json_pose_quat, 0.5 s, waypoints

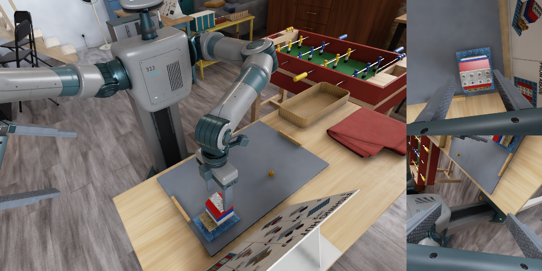R 510 -444 386, -33 66 -67, 23 -63 -74, 128. L 646 -128 127, 0 0 -100, 100 -1 0, 73. Camera 989 -353 732, -66 38 -65, 57 82 -10
{"right": {"position": [0.510, -0.444, 0.386], "rotation": [0.390, -0.897, -0.176, 0.108], "gripper": 0.128}, "left": {"position": [0.646, -0.128, 0.127], "rotation": [0.001, 0.712, 0.703, -0.001], "gripper": 0.073}}

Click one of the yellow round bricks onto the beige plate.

{"left": {"position": [0.540, 0.026, 0.153], "rotation": [0.000, 0.711, 0.703, -0.001]}}
